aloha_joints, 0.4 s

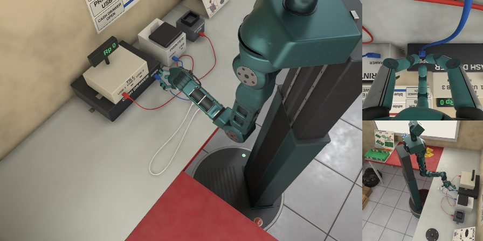R joints 46 -5 114 -33 -79 -49, 338 -346 864, 58 -55 -60, 81 42 40, 17, tips 0 -17 153, 15 8 153, -14 8 153. Torso joints 689. Base. Camera 306 486 1918, -2 -50 -87, -100 9 -3
[0.807, -0.093, 1.990, -0.577, -1.380, -0.851, 0.12, 0.000, -0.017, 0.153, 0.015, 0.008, 0.153, -0.014, 0.008, 0.153, 0.689, 0.000, 0.000, 0.000]

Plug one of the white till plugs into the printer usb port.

[0.809, -0.119, 2.067, -0.571, -1.421, -0.881, 0.11, 0.000, -0.017, 0.153, 0.014, 0.009, 0.153, -0.015, 0.008, 0.153, 0.689, 0.000, 0.000, 0.000]
